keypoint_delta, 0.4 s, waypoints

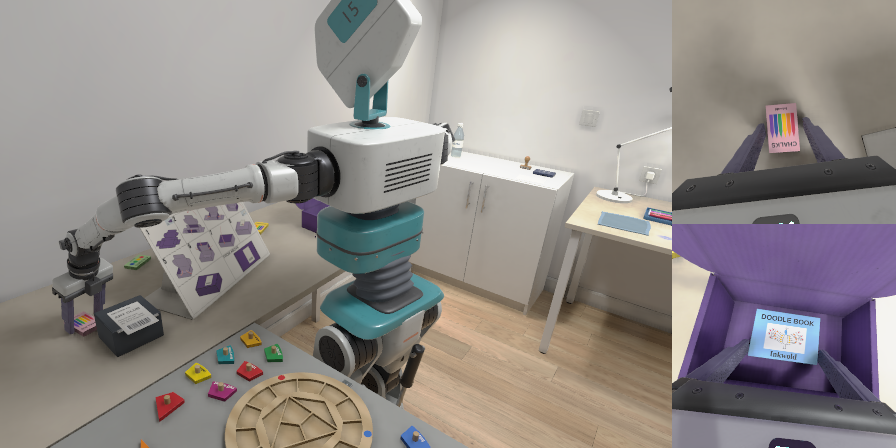R 40 713 1657, -34 90 28, 64 0 76, 128. L -631 716 950, -25 96 13, 46 0 89, 69. Base. Camera 734, 2 40 92, 100 -4 0

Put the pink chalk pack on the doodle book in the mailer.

R500501500500499500500499500 L499500500497499495504500505 B500500500
